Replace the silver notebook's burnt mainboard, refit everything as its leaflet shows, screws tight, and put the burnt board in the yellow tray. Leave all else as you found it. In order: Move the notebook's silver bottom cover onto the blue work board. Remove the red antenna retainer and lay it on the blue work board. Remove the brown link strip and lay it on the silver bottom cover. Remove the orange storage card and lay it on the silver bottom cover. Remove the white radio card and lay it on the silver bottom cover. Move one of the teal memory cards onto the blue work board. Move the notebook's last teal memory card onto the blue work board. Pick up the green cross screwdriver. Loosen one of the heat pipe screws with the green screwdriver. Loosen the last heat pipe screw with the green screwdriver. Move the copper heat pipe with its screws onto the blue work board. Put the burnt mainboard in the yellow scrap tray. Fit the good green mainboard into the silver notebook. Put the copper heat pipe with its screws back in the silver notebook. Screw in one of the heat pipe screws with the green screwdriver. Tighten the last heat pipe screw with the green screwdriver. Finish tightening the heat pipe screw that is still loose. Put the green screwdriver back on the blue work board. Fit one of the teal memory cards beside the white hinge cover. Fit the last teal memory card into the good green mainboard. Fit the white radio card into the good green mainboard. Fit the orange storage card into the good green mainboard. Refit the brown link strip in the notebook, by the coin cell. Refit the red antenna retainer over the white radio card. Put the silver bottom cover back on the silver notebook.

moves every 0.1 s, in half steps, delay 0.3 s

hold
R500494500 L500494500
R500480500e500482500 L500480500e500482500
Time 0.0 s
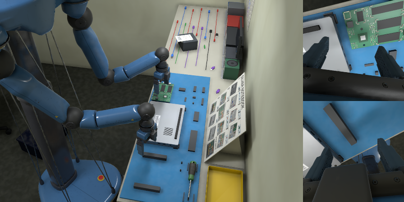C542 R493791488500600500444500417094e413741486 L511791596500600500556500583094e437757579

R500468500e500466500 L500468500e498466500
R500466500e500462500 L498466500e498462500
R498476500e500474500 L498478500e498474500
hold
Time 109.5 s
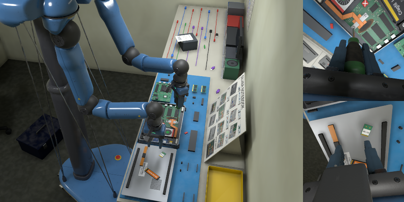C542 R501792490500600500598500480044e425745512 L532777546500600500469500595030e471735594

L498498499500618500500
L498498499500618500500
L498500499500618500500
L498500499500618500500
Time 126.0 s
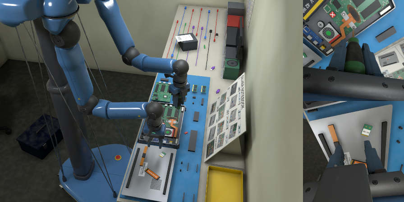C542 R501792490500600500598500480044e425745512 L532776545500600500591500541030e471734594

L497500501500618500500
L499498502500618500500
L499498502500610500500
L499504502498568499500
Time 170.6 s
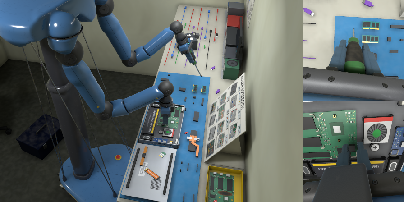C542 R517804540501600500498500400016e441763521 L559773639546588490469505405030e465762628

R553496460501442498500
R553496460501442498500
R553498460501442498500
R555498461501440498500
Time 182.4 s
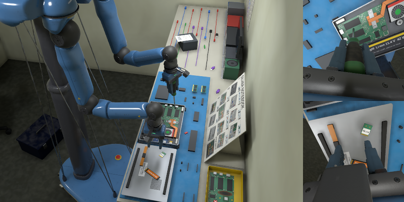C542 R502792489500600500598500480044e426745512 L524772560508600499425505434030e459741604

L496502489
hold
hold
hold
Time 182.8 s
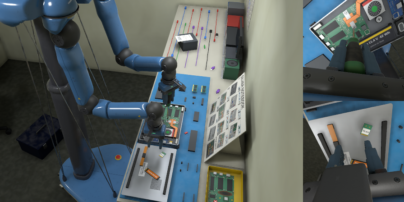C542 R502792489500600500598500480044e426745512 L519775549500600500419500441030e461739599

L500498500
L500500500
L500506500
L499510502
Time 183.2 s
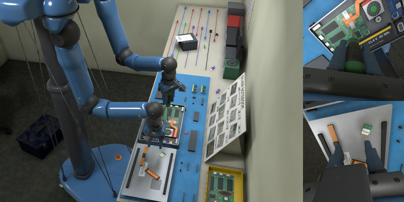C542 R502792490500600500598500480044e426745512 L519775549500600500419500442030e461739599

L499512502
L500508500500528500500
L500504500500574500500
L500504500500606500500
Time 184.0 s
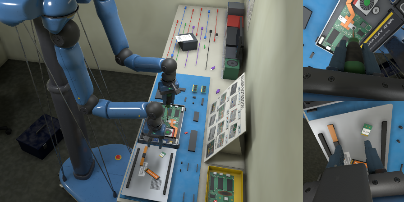C542 R501792489500600500598500480044e426745512 L519777549500600500400500496030e461739600

L503502499500618500500
L501502498501620498500
L501504498501620498500
L501504498500618500500
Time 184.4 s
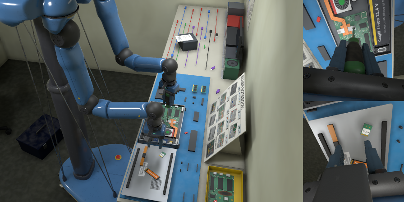C542 R502792489500600500598500480044e426745512 L519777549500600500427500568030e461739599

L501504498500618500500
L501502498498618499500
L501502498498618499500
L501502498500620500500
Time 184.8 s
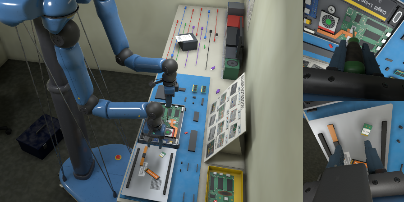C542 R501792489500600500598500480044e426745512 L519777548500600500508500600030e462739599

L499504497500620500500
L499504497498618499500
L498504499498618499500
L498504499498618499500
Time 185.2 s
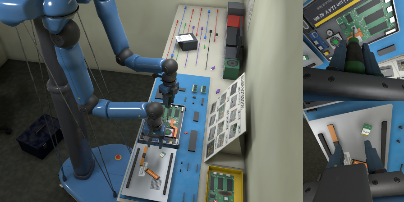C542 R502792490500600500598500480044e426745512 L519777548499600501589500546030e462739599

L498504499498620499500
L498504499497620501500
L498504499499620502500
L498504499500618500500
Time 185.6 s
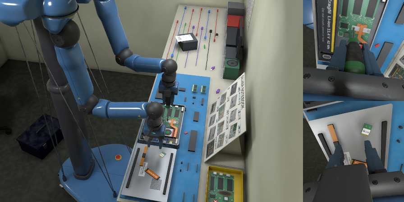C542 R501792490500600500598500480044e426745512 L519777548500600501596500471030e461739599

L499502502497618501500
L499502502497618501500
L499504502499620502500
L500504500500592500500
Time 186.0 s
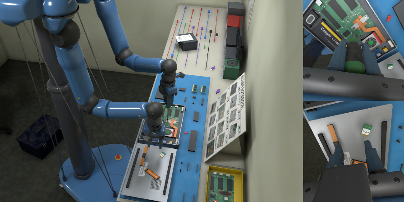C542 R502792490500600500598500480044e426745512 L519777548501600501537501407030e461739599

L500504500500544500500
hold
hold
L500498500
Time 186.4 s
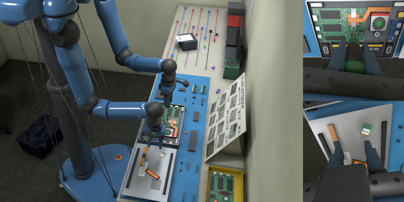C542 R502792489500600500598500480044e426745512 L519777549501600500454500411030e461739600

L500494500499492502500
L500492500499450502500
L498494499500404500500
L498498499500386500500
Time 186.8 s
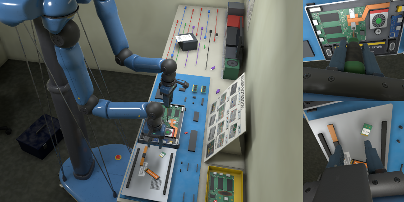C542 R502792489500600500598500480044e426745512 L519777549500600500453500412030e461739599

L499498497500384500500
L501498498500382500500
L501500498500382500500
L501500498500382500500
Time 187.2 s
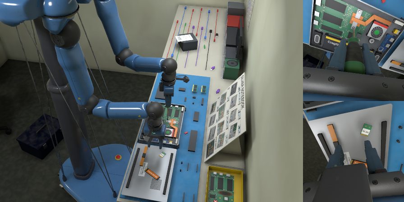C542 R502792489500600500598500480044e426745512 L519776548500600500510500400030e461739599

L501498498500382500500
L503498499500382500500
L502500501502382501500
L502500501500382500500
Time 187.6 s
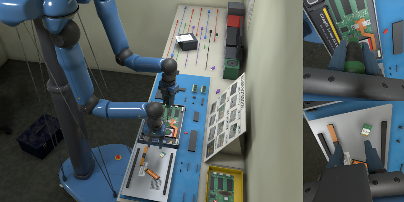C542 R502792489500600500598500480044e426745512 L519776548500600500584500445030e461739599

L502498501500382500500
L501498503500382500500
L502498501500382500500
L499500502500382500500
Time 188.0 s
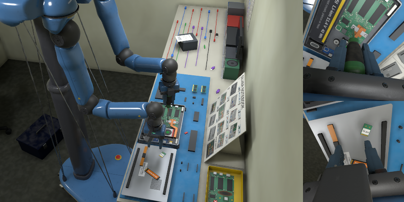C542 R502792489500600500598500480044e426745512 L519776548500600500595500531030e462739599

L499500502500382500500
L499500502500382500500
L499498502500382500500
L499498502498382499500
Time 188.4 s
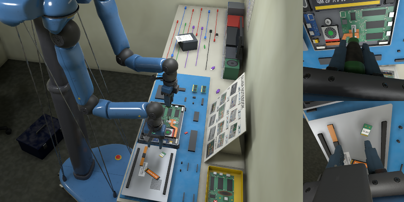C542 R502792489500600500598500480044e426745512 L520776548500600500524500597030e462739599

L499498502498382499500
L497500501500382500500
L497500501500390500500
L499504502500432500500
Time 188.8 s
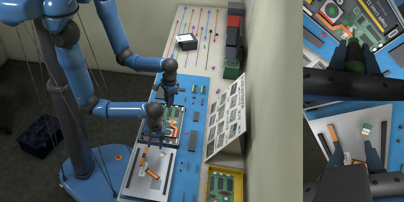C542 R502792489500600500598500480044e426745512 L520776549500600500448500585030e462739599

L500508500500484500500
L500506500500546500500
L502504501501594498500
L503504499501616498500
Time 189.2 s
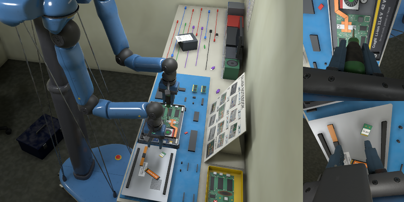C542 R502792489500600500598500480044e426745512 L519777549500600500404500528030e461739600

L503504499500620500500
L503504499500620500500
L501504498501618498500
L501504498501618498500
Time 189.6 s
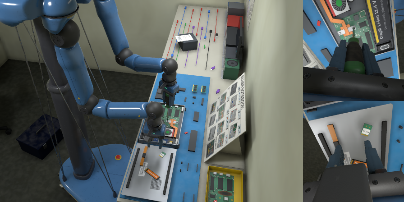C542 R501792489500600500598500480044e426745512 L519777549500600500434500576030e461739599

L501504498498620499500
L501504498498620499500
L501502498499620497500
L501504498501620498500
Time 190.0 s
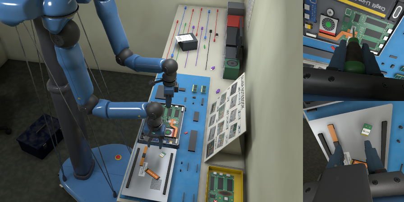C542 R501792489500600500598500480044e426745512 L519777548499600500518500598030e462739599

L501504498500620500500
L499504497498618499500
L498504499498620499500
L498502499498620499500
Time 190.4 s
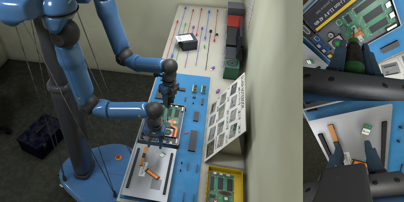C542 R501792490500600500598500480044e426745512 L519777548499600500589500547030e462739599

L498502499498620499500
L498504499498620499500
L500504500500618500500
L500504500500620500500
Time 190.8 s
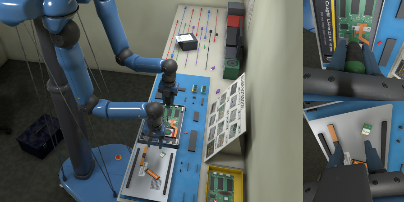C542 R502792490500600500598500480044e426745512 L519777548500600501587500450030e461739599

L499504502498620499500
L499502502497620501500
L502502501499612502500
L500502500500570500500
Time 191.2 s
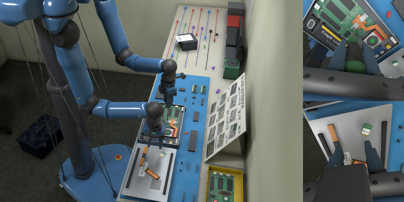C542 R501792489500600500598500480044e426745512 L519777548500600501515501401030e461739599

hold
L498502499500504500500
hold
L500502500
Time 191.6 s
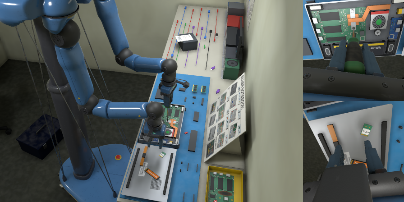C542 R502792489500600500598500480044e426745512 L519777549500600500453500412030e461739600

L500498500
L500494500500492500500
L500492500500450500500
L498494499500404500500
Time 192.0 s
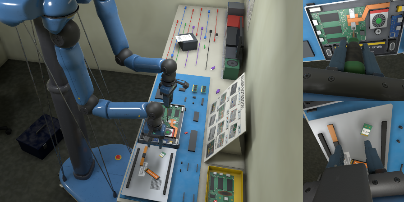C542 R502792489500600500598500480044e426745512 L519777549500600500452500412030e461739600

L498498499500386500500
L499498497500384500500
L501498498500382500500
L501500498500382500500
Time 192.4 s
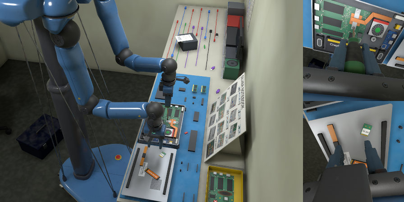C542 R502792489500600500598500480044e426745512 L519776548500600500499500400030e461739599

L501500498500382500500
L501498498500382500500
L503498499500382500500
L502500501500382500500
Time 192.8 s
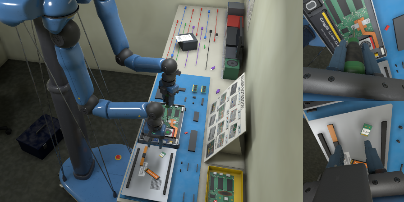C542 R502792489500600500598500480044e426745512 L519776548500600500584500445030e461739599

L502500501500382500500
L502500501500382500500
L502498501500382500500
L499498502500382500500
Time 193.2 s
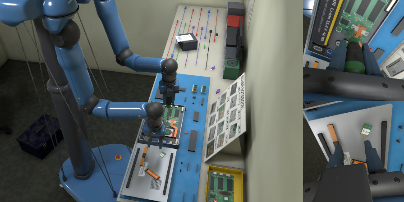C542 R502792489500600500598500480044e426745512 L519776548500600500598500520030e462739599

L499498502500382500500
L499500502500382500500
L501500503500382500500
L501498503500382500500
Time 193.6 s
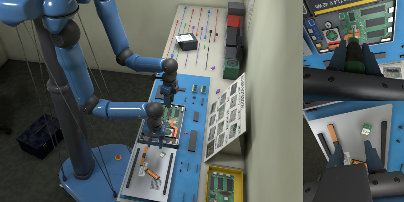C542 R502792489500600500598500480044e426745512 L520776548500600500545500589030e462739599

L499498502500382500500
L497498501500382500500
L497500501500382500500
L497500501500390500500
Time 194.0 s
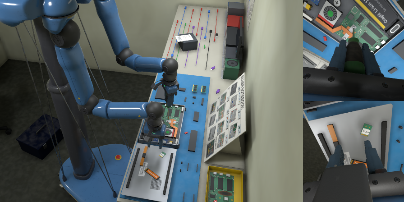C542 R502792489500600500598500480044e426745512 L520776549500600500448500586030e462739599

L499504502500432500500
L500508500500484500500
L500506500500546500500
L500504500501594498500
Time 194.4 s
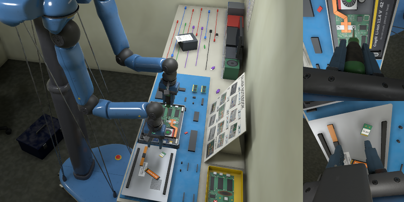C542 R502792489500600500598500480044e426745512 L519777549500600500405500531030e461739599

L502504501501614498500
L503504499500618500500
L503504499500620500500
L503502499500620500500
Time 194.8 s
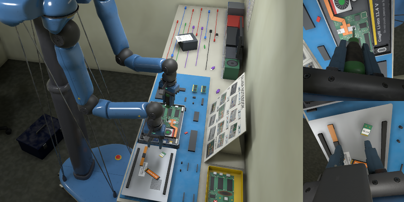C542 R501792489500600500598500480044e426745512 L519777549500600500434500575030e461739599

L501504498498620499500
L501504498499620497500
L501504498499620497500
L501504498499620497500
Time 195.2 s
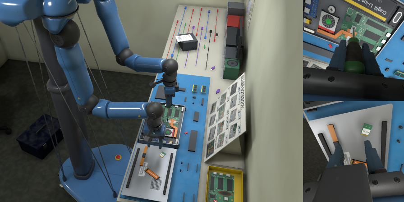C542 R502792489500600500598500480044e426745512 L519777548499600500518500598030e462739599

L501502498500620500500
L499502497500620500500
L499504497498620499500
L498504499498620499500
